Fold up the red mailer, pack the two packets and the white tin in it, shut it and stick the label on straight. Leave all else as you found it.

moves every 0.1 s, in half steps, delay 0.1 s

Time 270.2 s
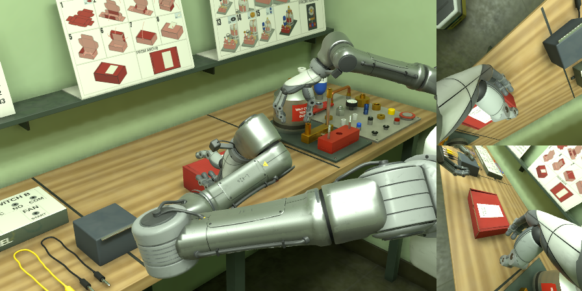C525 R553647613500600500401500511049t513518634i525584635m506584636r489584632e662621598 L487652547436518575488402514039t514477635i525422636m506422636r488421631e477633443

R503498497
hold
R501498498
hold
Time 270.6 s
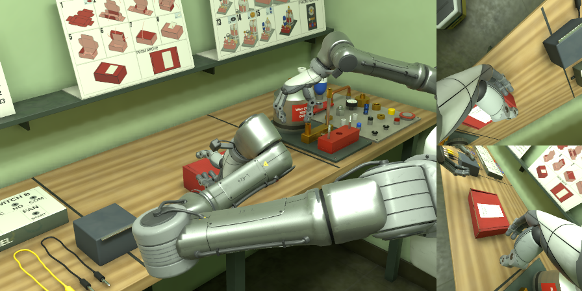C525 R553647613500600500401500511049t513518634i525584635m506584636r489584632e662621598 L487651547436518575488402514039t514477635i525422636m506422636r488421631e477633443

hold
hold
hold
hold
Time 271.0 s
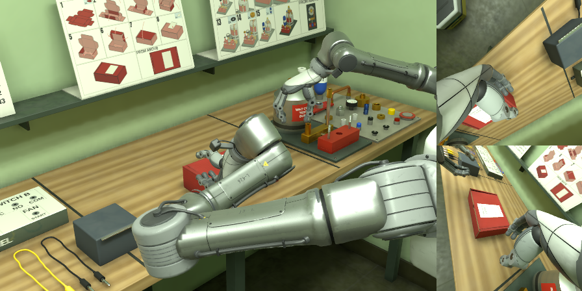C525 R553647613500600500401500511049t513518634i525584635m506584636r489584632e662621598 L487651547436518575488402514039t514477635i525422636m506422636r488421631e477633443

done
